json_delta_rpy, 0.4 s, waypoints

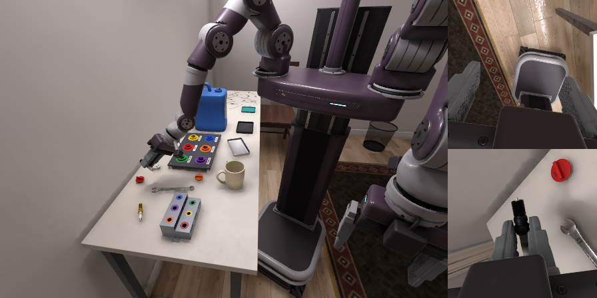R 486 -462 125, 60 -42 -68, -76 -4 -65, 17. L 510 221 249, 0 0 -100, 0 -100 0, 94. Base. Camera 795 121 589, -67 -49 -56, -58 82 -2

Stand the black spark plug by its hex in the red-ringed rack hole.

{"right": {"position": {"x": 61.1, "y": 93.1, "z": 5.8}, "rotation": {"roll": 23.0, "pitch": -20.2, "yaw": -17.2}, "grip": 0.00}, "left": {"position": {"x": -0.3, "y": 0.4, "z": 0.0}, "rotation": {"roll": -0.1, "pitch": -0.1, "yaw": 0.0}}, "base": {"forward": 0.0, "left": 0.1, "turn_left": 0.0}}
